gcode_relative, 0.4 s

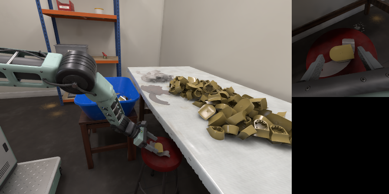R 907 -64 466, 79 -24 -56, -29 -96 0, 80. Camera 686 -573 988, 27 87 -41, 96 -27 4

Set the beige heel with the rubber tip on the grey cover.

G91 G1 X-48.5 Y15.2 Z15.0
